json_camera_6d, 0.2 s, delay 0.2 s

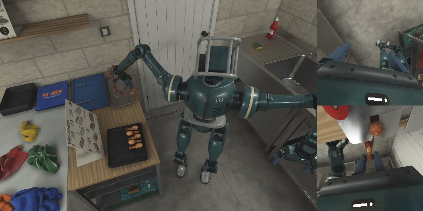R -218 -161 1549, 43 51 74, -34 -67 66, 23. L 592 272 831, 6 68 73, -95 -19 25, 110. Base. Camera 1998, -6 -68 -73
{"right": {"position": [-0.218, -0.161, 1.549], "rotation": [-0.835, 0.538, 0.119, -0.338, -0.671, 0.660], "gripper": 0.023}, "left": {"position": [0.592, 0.272, 0.831], "rotation": [-0.313, 0.710, -0.631, -0.948, -0.195, 0.251], "gripper": 0.110}, "base": [0.000, 0.000, 0.000]}

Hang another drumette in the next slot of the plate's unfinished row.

{"right": {"position": [-0.245, -0.206, 1.590], "rotation": [-0.839, 0.527, 0.137, -0.321, -0.682, 0.657], "gripper": 0.022}, "left": {"position": [0.592, 0.272, 0.831], "rotation": [-0.313, 0.710, -0.631, -0.948, -0.194, 0.252], "gripper": 0.110}, "base": [0.000, 0.000, 0.000]}
